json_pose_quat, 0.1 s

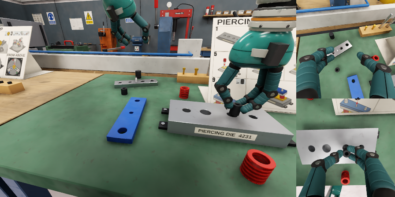R 488 105 919, 11 7 -99, 58 -81 0, 9, tips 0 -14 146, 12 12 147, -12 14 147. L 470 436 1050, 66 25 -71, 35 -94 -1, 57, tips 0 37 145, 12 -36 146, -12 -36 146. Base. Head 46 26. Camera 172 66 1051, 63 65 -44, 72 -70 0
{"right": {"position": [0.488, 0.105, 0.919], "rotation": [0.018, -0.950, -0.307, -0.063], "gripper": 0.009, "thumb": [0.000, -0.014, 0.146], "index": [0.012, 0.012, 0.147], "middle": [-0.012, 0.014, 0.147]}, "left": {"position": [0.470, 0.436, 1.050], "rotation": [0.071, -0.910, -0.165, -0.374], "gripper": 0.057, "thumb": [0.000, 0.037, 0.145], "index": [0.012, -0.036, 0.146], "middle": [-0.012, -0.036, 0.146]}, "base": [0.000, 0.000, 0.000], "head": [0.801, 0.451]}

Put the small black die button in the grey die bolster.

{"right": {"position": [0.492, 0.107, 0.919], "rotation": [0.014, -0.949, -0.307, -0.065], "gripper": 0.000, "thumb": [0.000, -0.003, 0.141], "index": [0.012, 0.006, 0.144], "middle": [-0.012, 0.002, 0.142]}, "left": {"position": [0.470, 0.436, 1.049], "index": [0.012, -0.037, 0.146], "middle": [-0.012, -0.037, 0.146]}}
